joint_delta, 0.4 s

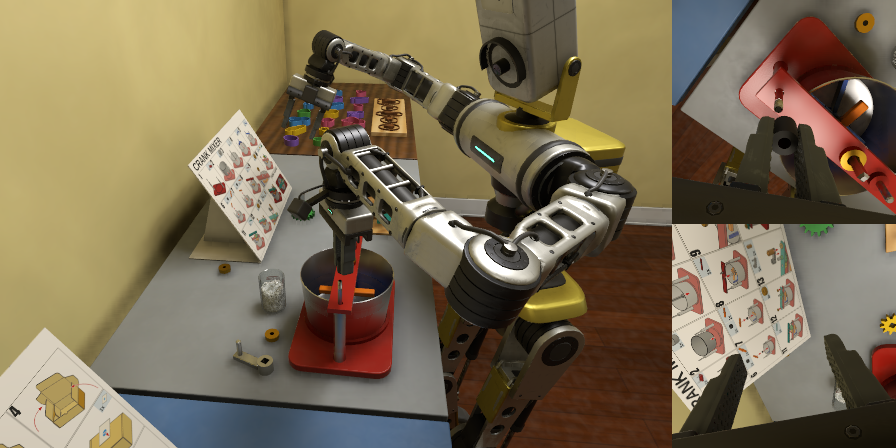R joints 121 85 -96 114 -88 92 -40, 408 -390 299, 38 1 -93, -87 34 -35, 64. L joints 93 34 -78 106 96 -102 -98, 411 111 236, 0 -1 -100, 17 -99 1, 18. Torso joints 469. Base. Camera 567 745 705, -19 -84 -52, -98 22 0

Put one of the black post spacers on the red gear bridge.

L490506492489487503480482 B500500500
